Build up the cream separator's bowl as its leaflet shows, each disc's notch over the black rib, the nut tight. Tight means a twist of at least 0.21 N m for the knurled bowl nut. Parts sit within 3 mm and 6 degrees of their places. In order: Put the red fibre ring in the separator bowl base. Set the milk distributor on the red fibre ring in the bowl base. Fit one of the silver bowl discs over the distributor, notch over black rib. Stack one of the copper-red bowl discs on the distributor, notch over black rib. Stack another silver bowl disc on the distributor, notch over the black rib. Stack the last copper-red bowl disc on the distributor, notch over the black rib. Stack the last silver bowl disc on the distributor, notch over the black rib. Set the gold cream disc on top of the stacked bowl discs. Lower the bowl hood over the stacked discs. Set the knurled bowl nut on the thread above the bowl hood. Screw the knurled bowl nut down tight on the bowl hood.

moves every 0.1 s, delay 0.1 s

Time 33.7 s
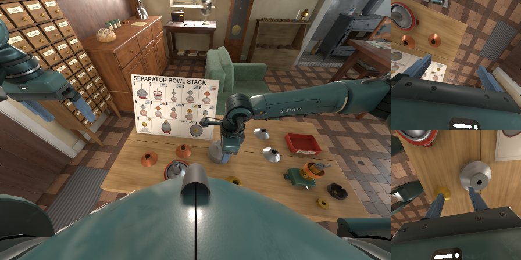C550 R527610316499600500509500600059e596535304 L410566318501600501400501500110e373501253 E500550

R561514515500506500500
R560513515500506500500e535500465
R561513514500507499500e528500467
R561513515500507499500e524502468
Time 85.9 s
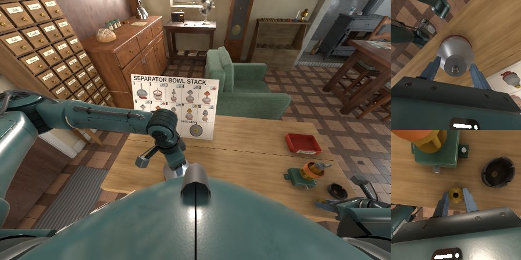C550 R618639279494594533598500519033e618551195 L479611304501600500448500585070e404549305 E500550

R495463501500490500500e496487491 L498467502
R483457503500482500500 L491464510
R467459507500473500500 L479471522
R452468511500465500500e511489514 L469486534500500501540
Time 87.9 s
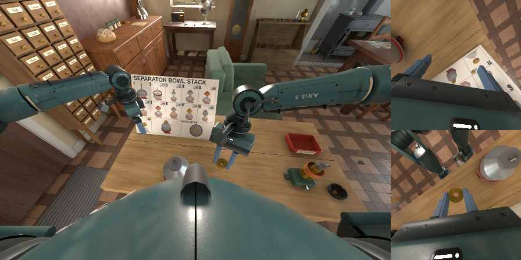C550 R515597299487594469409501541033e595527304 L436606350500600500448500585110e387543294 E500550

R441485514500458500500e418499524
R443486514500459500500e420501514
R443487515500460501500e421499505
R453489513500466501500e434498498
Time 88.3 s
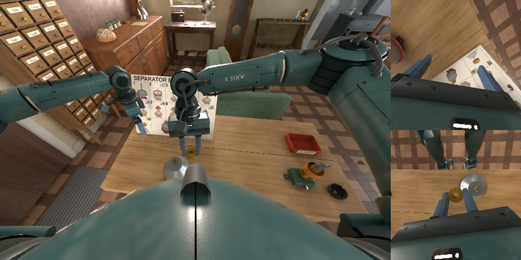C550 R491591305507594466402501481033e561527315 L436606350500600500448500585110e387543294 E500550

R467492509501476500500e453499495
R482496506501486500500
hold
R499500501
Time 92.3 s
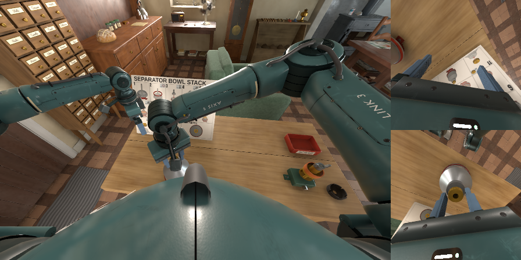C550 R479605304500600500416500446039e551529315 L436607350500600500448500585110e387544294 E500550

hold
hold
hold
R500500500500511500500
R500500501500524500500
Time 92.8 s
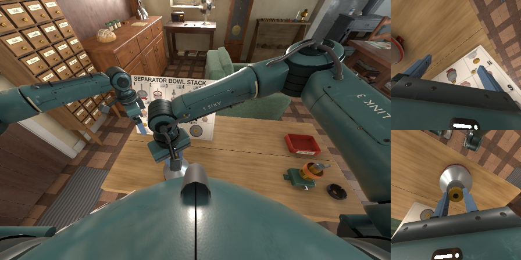C550 R479605304500600500416500446033e551529315 L436607350500600500448500585110e387544294 E500550

R500500501501538500500
R500500501501549500500e498495499
R500500501500555500500
R500500501500556500500
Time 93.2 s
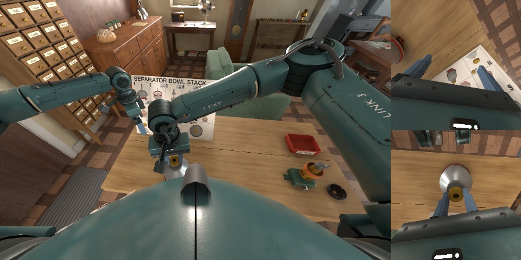C550 R479604304500600500400500493033e550528315 L436607350500600500448500585110e387543294 E500550

R500500501500556500500
R500500501501556500500
R500500501501556500500e498493499
R500500500501555500500
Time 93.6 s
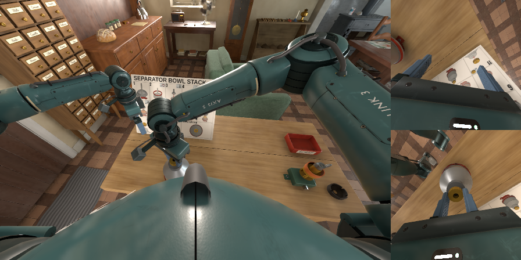C550 R479604304500600500426500567033e550526315 L436606350500600500448500585110e387543294 E500550

R500500500500555500500
R500500500500556500500
R500500500501556500500
R500500500501555500500
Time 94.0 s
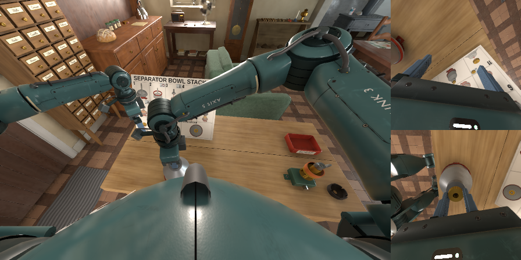C550 R479604304501600500497500600033e549524315 L436606350500600500448500585110e387543294 E500550

R500500501501556500500e497491498
R500500501501555500500
R500500501501556500500
R500500501501556500500
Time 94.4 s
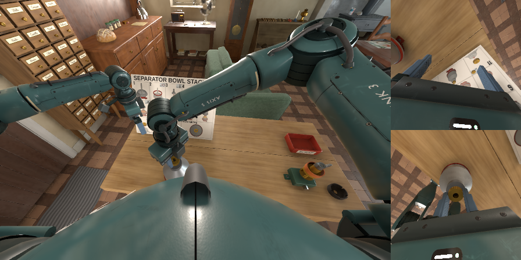C550 R479604304501600499569500572033e548522314 L436606350500600500448500585110e387543294 E500550

R500500501501556500500
R500500501501556500500
R500500501501555500500
R500500501501556500500
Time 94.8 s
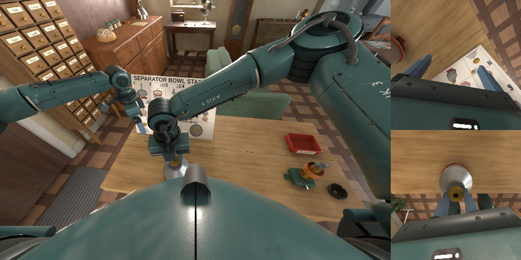C550 R479604304500600500600500501033e548520314 L436606350500600500448500585110e387543294 E500550

R500500501501556500500e495489497
R500500501500554500500
R500500501500545500500
R501500501500532500500
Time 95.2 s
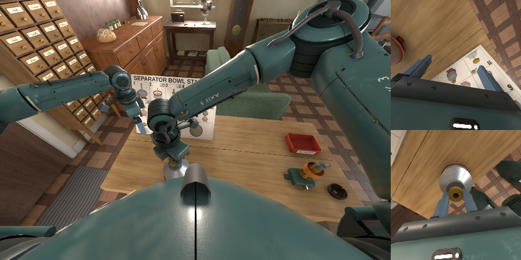C550 R479604304500600500570500429033e546516313 L436606350500600500448500585110e387543294 E500550

R501500501500518500500
hold
hold
hold
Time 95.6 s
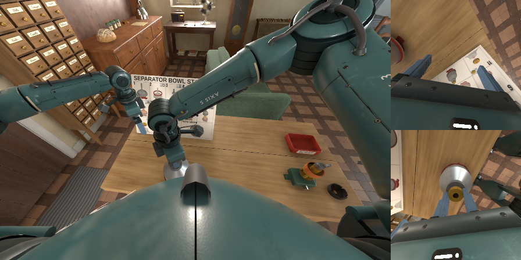C550 R479604304500600500545500411033e546515312 L436606350500600500448500585110e387543294 E500550

R501500501500489499510
R501500501500476499500
R501500500500461500500
R501500500500451500500
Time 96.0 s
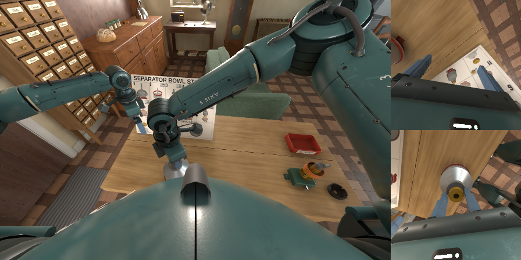C550 R479604304501600500559499419043e546516312 L436606350500600500448500585110e387543294 E500550

R500500500500445500500
R499500500500445500500
R500500500500445500500
R500500500500445500500
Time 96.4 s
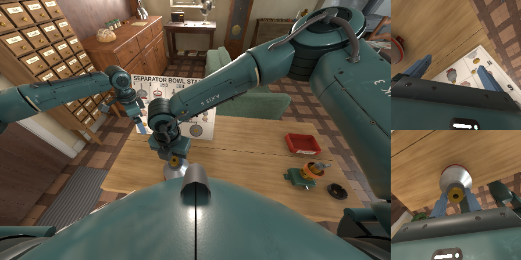C550 R479604304501600500598499481043e548519313 L436606350500600500448500585110e387543294 E500550

R500500500500444500500
R500500500500444500500
R500500500500445500500e502504501
R500500500500445500500
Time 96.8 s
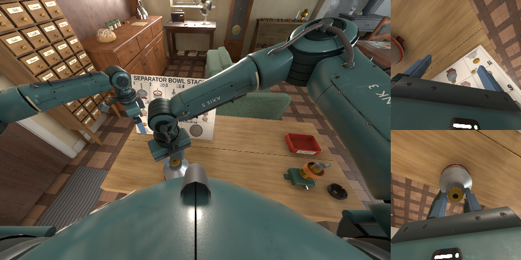C550 R479604304500600500582500557043e549522314 L436606350500600500448500585110e387543294 E500550

R500500500500444499500
R500500500500444499500
R500500500499445500500
R500500500499445500500
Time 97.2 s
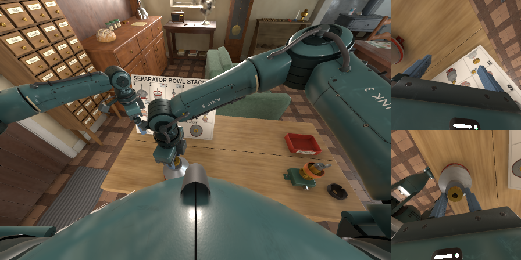C550 R479604304501600501516499599043e549524314 L436606350500600500448500585110e387543294 E500550

R500500500500444500500
R500500500500444500500
R500500500500444500500e500501500
R500500500500445500500
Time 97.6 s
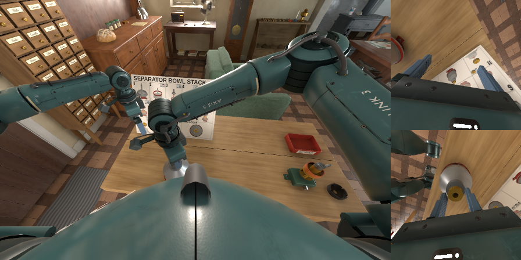C550 R479604304500600500441500581043e550526315 L436606350500600500448500585110e387543294 E500550

R500500500500444500500
R500500500500444499500
R500501500500445499500
R500501500499445500500
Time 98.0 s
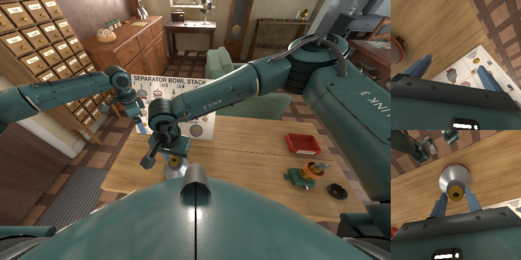C550 R479604304500600500401500513043e550527315 L436606350500600500448500585110e387543294 E500550

R500500500499445500500
R500500500500445500500
R500500500500444500500
R500500500500446500500
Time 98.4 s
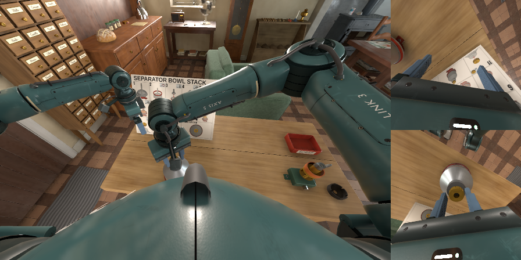C550 R479604304500600500421500439043e551529315 L436606350500600500448500585110e387543294 E500550

R500500500500455500500
R500500500500470500481
R500500500500493500500e500497500
R500500500500517500500
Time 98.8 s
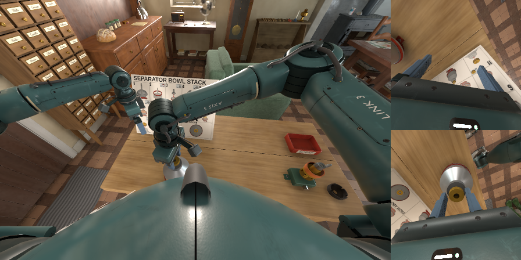C550 R479604304500600500472500404041e551530315 L436606350500600500448500585110e387543294 E500550

R501500501501537499500
R501500501500550500500
R501500501501555500500
R501500502501557500500e498495499
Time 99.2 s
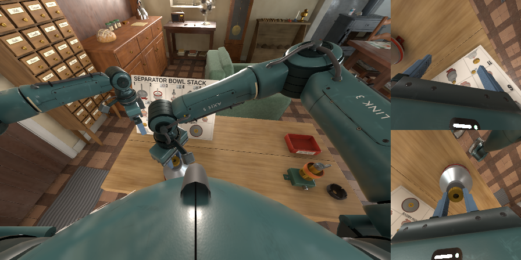C550 R479605304500600500435500424033e551530315 L436607350500600500448500585110e387544294 E500550

R501500502500556500500
R501500502500556500500
R501500502500556500500
R501500502501556500500
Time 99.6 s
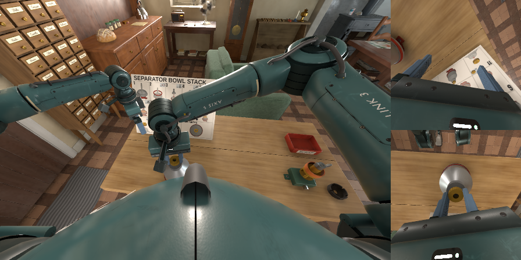C550 R479604304500600500400500494033e551528315 L436606350500600500448500585110e387543294 E500550

R501500502501556499500e497492499
R501500502501557499500
R501500502501556500500
R501500502501557500500
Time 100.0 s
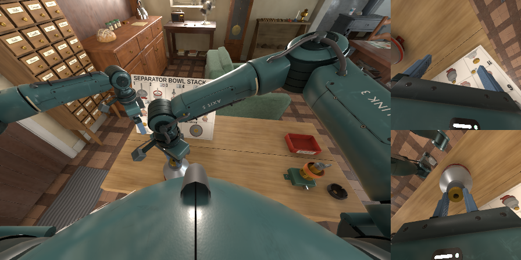C550 R479605304500600500426500567033e550526315 L436606350500600500448500585110e387543294 E500550

R502500501500556500500
R502500501501556500500
R502500501501557499500
R502500501500557499500e498493499
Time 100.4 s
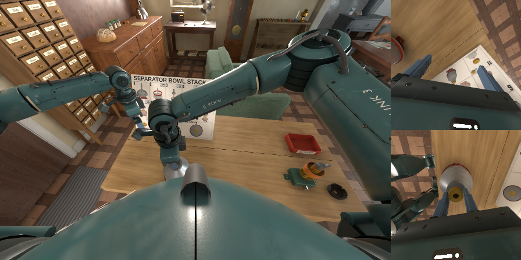C550 R479605304500600500496500600033e550525315 L436606350500600500448500585110e387543294 E500550

R501500501500556500500
R501500501501556500500
R501500501500556500500
R501500501500556500500e497492498
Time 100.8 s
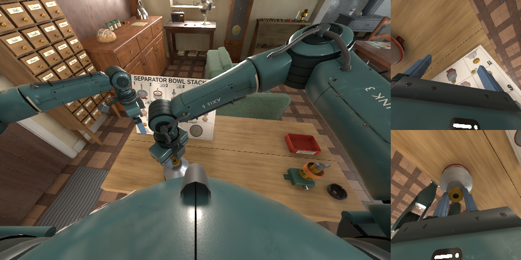C550 R479605304500600500569500572033e549523314 L436606350500600500448500585110e387543294 E500550

R501500501500556499500
R501500501500556499500
R501500501501555500500
R501500501501556500500
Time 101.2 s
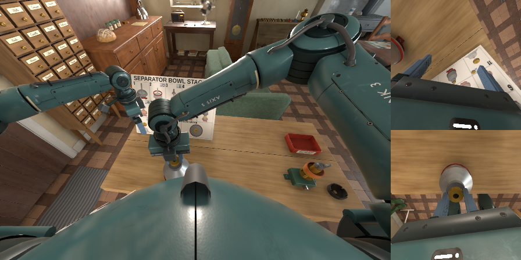C550 R479605304500600500600500500033e548520314 L436606350500600500448500585110e387543294 E500550

R501500501500556500500
R501500501500554500500
R501500501500544499500e495491497
R500500501500533499500
